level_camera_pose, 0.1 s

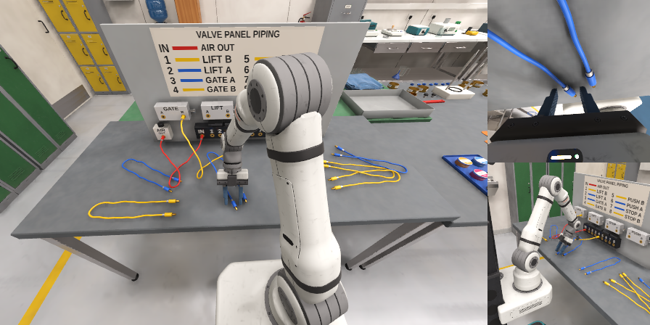R -39 579 358, 1 85 -53, 100 -1 0, 43. Base. Head -3 46. Camera 597, 0 72 70, 100 0 0
R490645339501585447600499500043 B500500500 E500500

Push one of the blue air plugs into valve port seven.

R490645339500585447600499500003
